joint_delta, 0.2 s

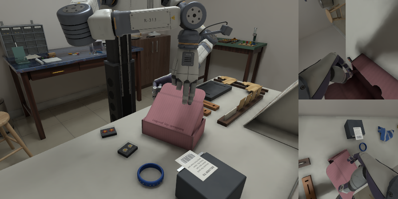R joints 66 38 -70 93 64 -98 101, 550 -178 977, -32 37 -87, 54 -69 -49, 84, tips 15 -3 124, 23 97 126, 6 96 125, -10 40 66, -22 39 59. L joints 45 14 -82 85 93 -35 -147, 433 -193 881, 49 -79 -37, 87 38 33, 0, tips 16 -41 124, 17 -53 125, 6 -45 63, -10 -43 56, -22 -42 51. Torso joints 785. Camera 896 -671 1224, -66 61 -44, 68 74 0

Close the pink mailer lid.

R416596535561488593586499t500500500i500500500m500500500r500500500l501500499 L490501507496510503476500t497484493i503516493m500500500r500500500l500500500
